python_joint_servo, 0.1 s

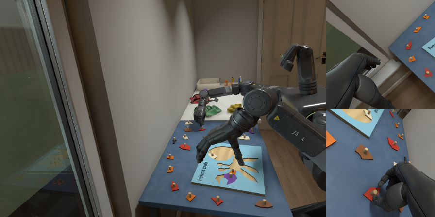R joints 101 58 -101 60 133 -73 -82, 564 -399 45, 1 0 -100, 26 97 0, 11, tips 15 28 124, 15 66 125, 7 43 74, -10 40 66, -21 39 60. L joints 103 87 -55 109 95 -90 13, 420 419 282, 0 0 -100, -98 19 0, 96, tips 15 12 123, 21 -106 124, 4 -106 125, -13 -107 122, -28 -104 102. Torso joints 175. Base. Camera 407 981 639, 29 -91 -30, -96 -27 -11
right.servo_j([1.764, 1.013, -1.764, 1.046, 2.313, -1.275, -1.436])
right.gripper.move(0.011)
right.move_thumb(0.015, 0.028, 0.124)
right.move_index(0.015, 0.066, 0.125)
right.move_middle(0.007, 0.043, 0.074)
right.move_ring(-0.010, 0.040, 0.066)
right.move_little(-0.021, 0.039, 0.060)
left.servo_j([1.801, 1.513, -0.961, 1.910, 1.658, -1.565, 0.231])
left.gripper.move(0.096)
left.move_thumb(0.015, 0.012, 0.123)
left.move_index(0.021, -0.106, 0.124)
left.move_middle(0.004, -0.106, 0.125)
left.move_ring(-0.013, -0.107, 0.122)
left.move_little(-0.028, -0.104, 0.102)
torso.move(0.175)
base.move(0.000, 0.000, 0.000)

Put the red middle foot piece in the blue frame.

right.servo_j([1.732, 1.008, -1.757, 1.032, 2.316, -1.261, -1.458])
right.move_thumb(0.015, 0.029, 0.124)
